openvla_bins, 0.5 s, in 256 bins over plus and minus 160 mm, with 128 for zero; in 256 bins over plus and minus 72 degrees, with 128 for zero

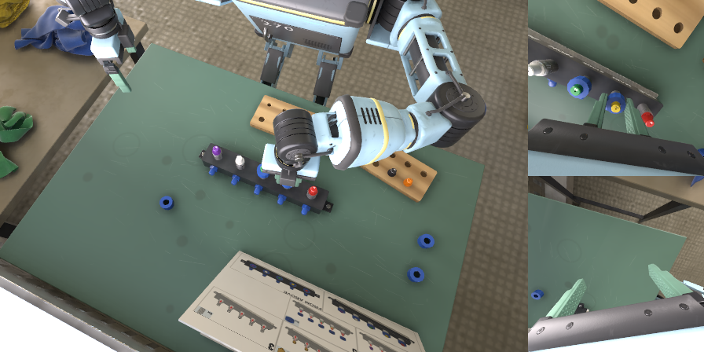R -328 -263 792, 2 37 93, -5 -93 37, 110. L 56 8 757, 1 37 93, 98 16 -8, 30. Base. Camera 1628, -1 -37 -93

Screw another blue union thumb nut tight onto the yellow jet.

128 128 128 128 128 128 255 128 128 128 130 161 212 48 128 128 128
